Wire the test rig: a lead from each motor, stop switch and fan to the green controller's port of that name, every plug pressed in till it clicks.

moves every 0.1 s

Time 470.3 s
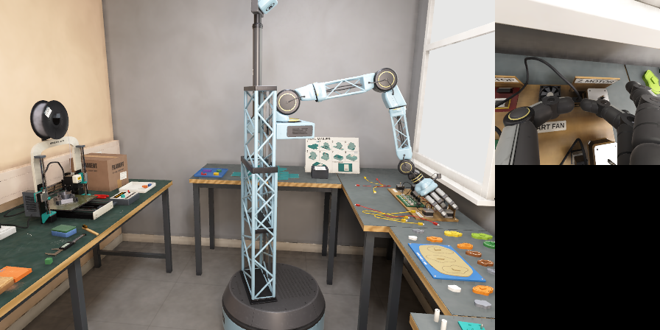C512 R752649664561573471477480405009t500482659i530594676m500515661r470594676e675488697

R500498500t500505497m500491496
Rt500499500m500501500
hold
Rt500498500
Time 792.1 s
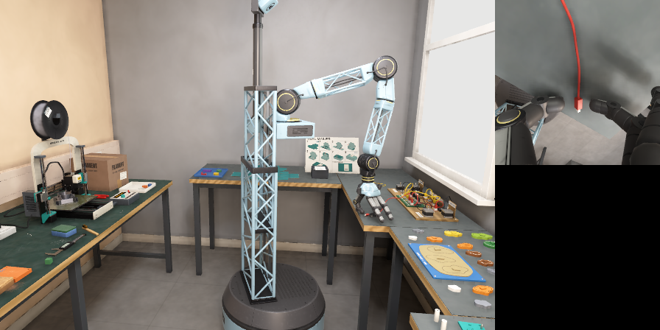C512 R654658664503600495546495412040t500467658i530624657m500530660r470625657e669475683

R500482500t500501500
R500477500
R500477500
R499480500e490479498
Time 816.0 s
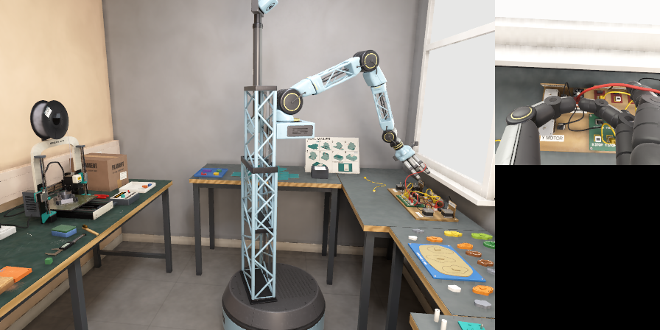C512 R757621747563577490486499401003t500485659i530595676m500512661r470594677e664464741

R512542499492507497500
R506544500492506497500
R501540499494504498500
R499533500
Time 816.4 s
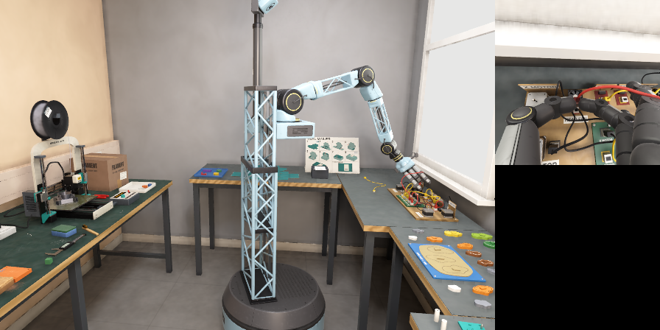C512 R761639747564573478478490403003t500485659i530595676m500512661r470594677e666483756

R499519498
hold
hold
hold
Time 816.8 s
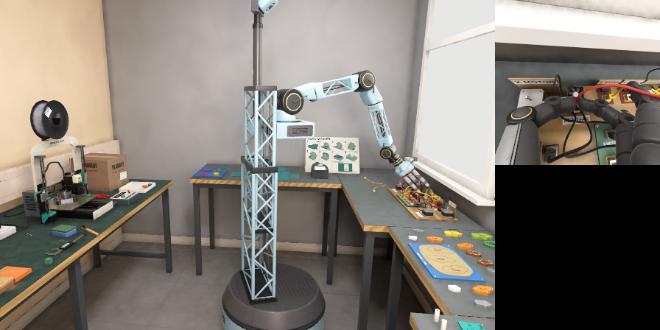C512 R761643747565573477478489403003t500485659i530595676m500512661r470594677e667488756

R500501500
R500501499
R498501495
R497501490
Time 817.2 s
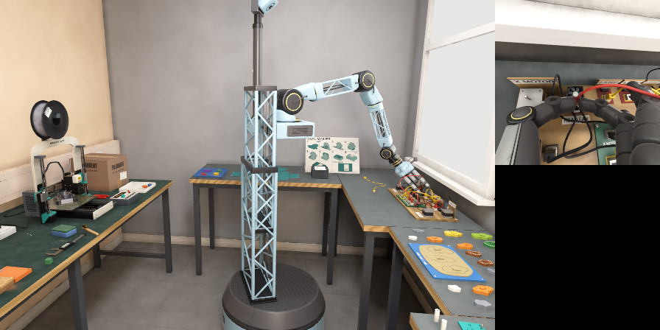C512 R760644746564573477478489403003t500485659i530595676m500512661r470594677e667488756

R496503488501500500500
R495506490t500518488i500499501m500471480
R495507497t500520486m500469477
R495507502500500501500
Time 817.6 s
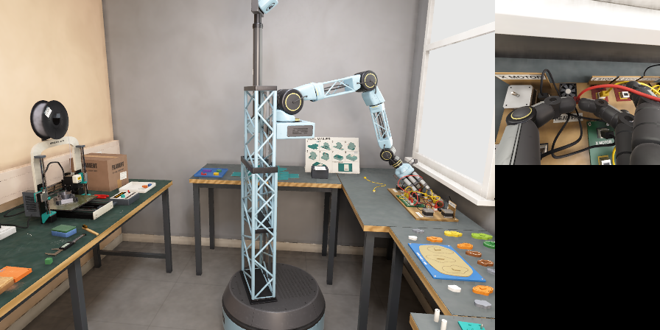C512 R759646742564573478478490403003t500485659i530594676m500511662r470594677e669488752

R496505508
R498503511e497503510
R498502508e497501508
Re499502504
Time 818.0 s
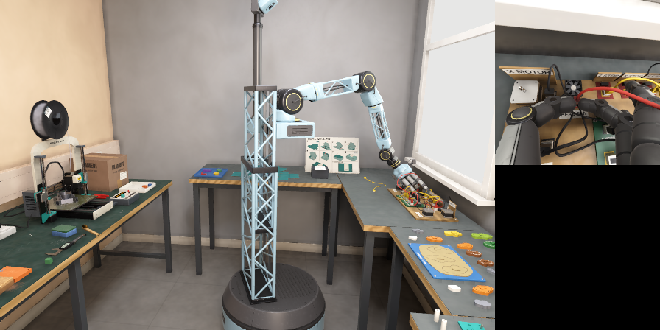C512 R758647745564574478478489403003t500485659i530594677m500512661r470594677e668489755

R500502501
hold
hold
R501499500
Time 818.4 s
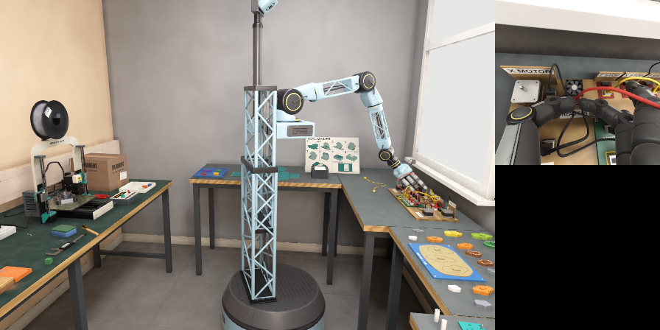C512 R757647746564574478478489403003t500485659i530594677m500511661r470595676e668489756

R501496500
R504495499
R507495498
R508497497t500519486m500470478
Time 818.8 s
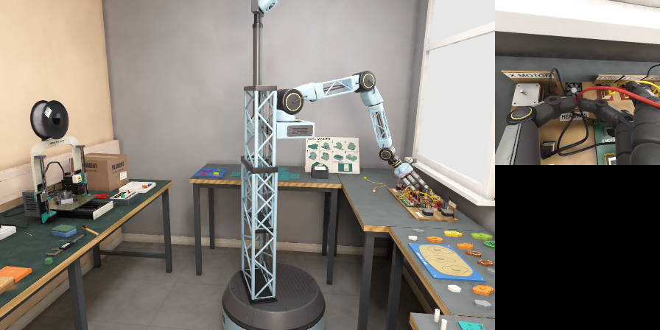C512 R759646745564574478478489403003t500485659i530594677m500511662r470594677e668489755

R507498498t500516489i500498501m500475483r500497501
Rt500513491i500495502m500480487r500495502
Rt500511493i500497501m500483490r500496501
Ri500500499r500500499
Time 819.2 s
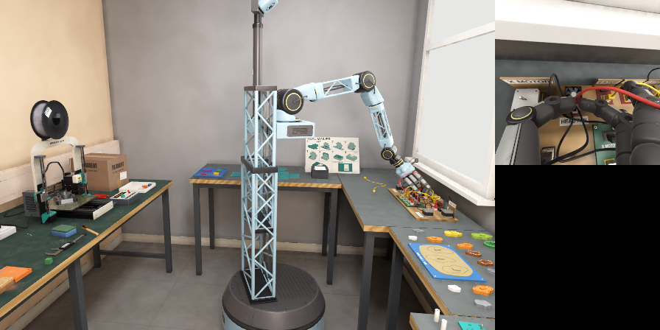C512 R761645745564574477478489403003t500485659i530591678m500511662r470590678e668489755

Ri500502499r500503499
hold
Ri500502499
R500500499
hold
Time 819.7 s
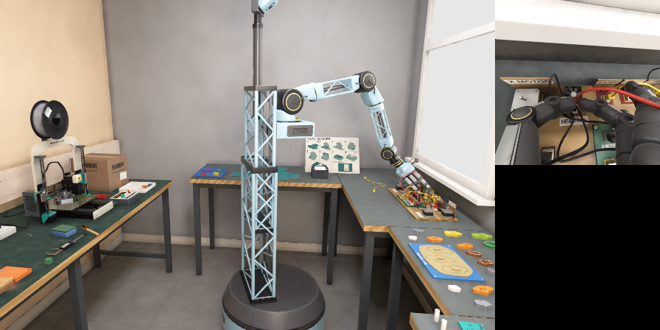C512 R761645745564574477478489403003t500485659i530593677m500511662r470593677e668489755

R498498501
R495496503
R492496504
R490499504
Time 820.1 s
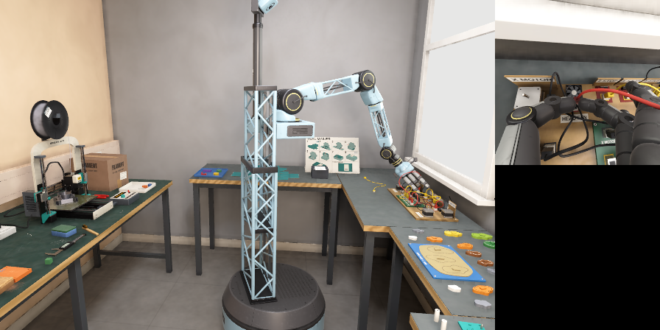C512 R759644746564574477478489403003t500485659i530593676m500511662r470593677e667487755

R493503503
R497506501
R499507499t500512492i500501500m500480488r500502499
R500507499t500514490m500478485
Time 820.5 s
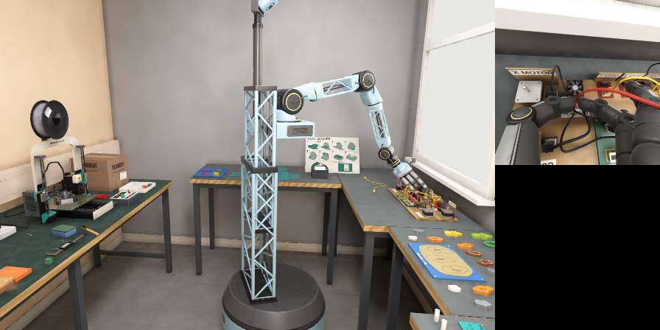C512 R757646746564574477478489403003t500485659i530594676m500511662r470594677e667488756

R500506499t500516489m500475483
R501504499t500518488m500472480
Rt500520487m500470478
R501502499t500520486m500469477
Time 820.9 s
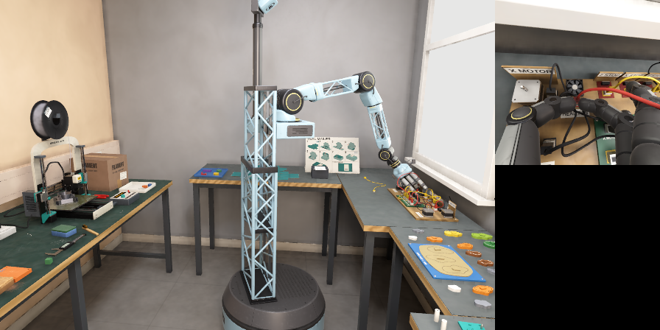C512 R757647746563574477478488403003t500485660i530595676m500511662r470596676e667489756

Rr500498501
Rt500521485
hold
R500502501
R499502502
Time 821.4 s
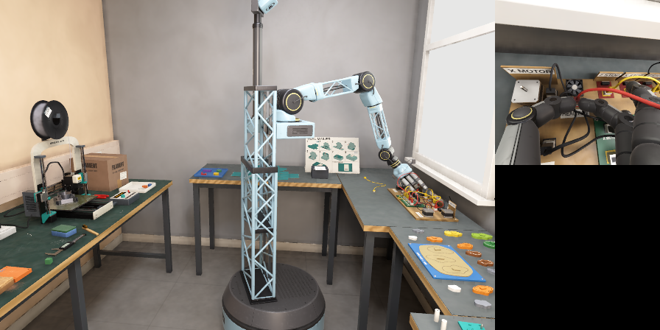C512 R757647746563574477478488403003t500485660i530595676m500511662r470596676e667489757

hold
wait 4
R500502501
R500503501
hold
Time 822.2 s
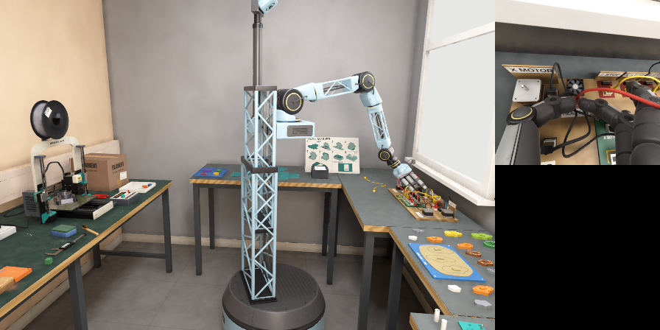C512 R757647746563574477478488403003t500485660i530595676m500511662r470597675e667490757

R500503500
R500503500
R500504500
R500500501
